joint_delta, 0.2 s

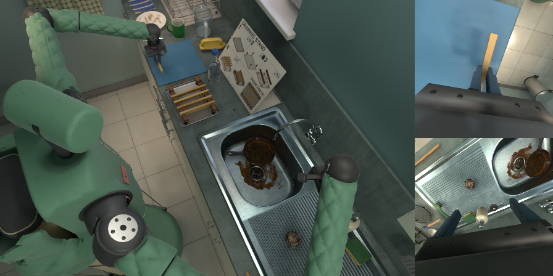R joints 66 63 -47 113 88 -114 67, 683 -409 1221, 0 0 -100, 36 93 0, 110. L joints 15 91 -35 108 85 -70 100, 566 675 931, 0 0 -100, -99 14 0, 11. Torso joints 770. Base. Camera 215 -485 2140, 25 42 -87, 86 -50 0

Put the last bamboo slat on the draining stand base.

R500499500500500500500500 L515500516528503467476489 B500500500
